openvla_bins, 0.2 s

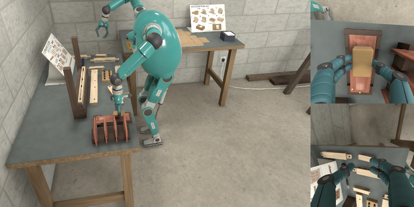R -494 -620 2211, -29 82 49, 93 12 35, 35, tips 0 -27 146, 12 25 147, -12 25 147. L -222 59 1476, -2 83 56, 19 55 -81, 39, tips 0 28 145, 12 -28 146, -12 -28 146. Base. Camera 1703, 1 -82 -57

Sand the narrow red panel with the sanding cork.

128 128 128 128 128 128 71 128 128 128 128 128 128 128 128 128 143 126 131 128 128 128 49 128 128 128 128 128 128 128 128 128 128 128 128
